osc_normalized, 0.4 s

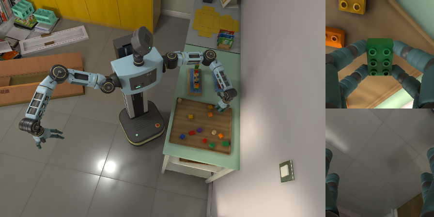R 215 -671 229, 0 0 -100, 0 100 0, 112, tips 19 -66 131, 19 66 131, -19 66 131, -19 -66 131. L 462 494 62, 1 0 -100, 1 100 0, 25, tips 18 20 130, 19 -21 130, -19 -20 130, -19 21 130. Base. Camera 844 -306 1358, -40 27 -88, 47 88 5

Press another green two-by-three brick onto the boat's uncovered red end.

[0.000, 0.000, 0.000, 0.000, 0.000, 0.000, -1.00, 0.000, 0.000, 0.000, 0.000, 0.000, 0.000, 0.000, 0.000, 0.000, 0.000, 0.000, 0.000, -0.425, 0.364, 0.055, 0.003, -0.008, -0.273, 0.82, 0.000, 0.000, 0.000, 0.000, 0.000, 0.000, 0.000, 0.000, 0.000, 0.000, 0.000, 0.000, 0.000, 0.000, 0.000]
